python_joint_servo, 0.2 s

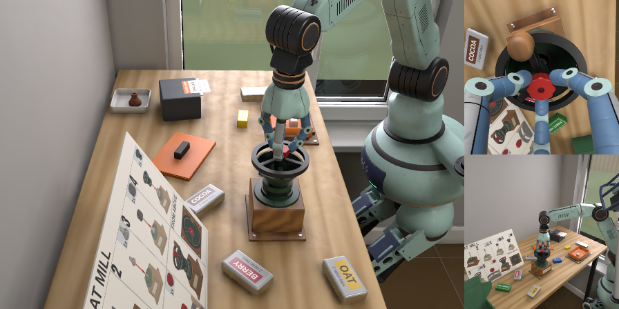R joints -33 17 80 -5 75 -87, 428 269 195, 0 0 -100, -52 86 0, 28, tips 0 -21 146, 18 9 147, -21 12 147. Torso joints 216. Base. Camera 725 1061 792, -19 -78 -59, -98 22 3
arm.servo_j([-0.579, 0.290, 1.400, -0.095, 1.308, -1.519])
arm.gripper.move(0.028)
arm.move_thumb(0.000, -0.021, 0.146)
arm.move_index(0.018, 0.009, 0.147)
arm.move_middle(-0.021, 0.012, 0.147)
torso.move(0.216)
base.move(0.000, 0.000, 0.000)

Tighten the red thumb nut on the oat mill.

arm.servo_j([-0.578, 0.291, 1.397, -0.094, 1.307, -1.098])
arm.gripper.move(0.012)
arm.move_thumb(0.000, -0.011, 0.142)
arm.move_index(0.005, 0.002, 0.140)
arm.move_middle(-0.008, 0.004, 0.141)
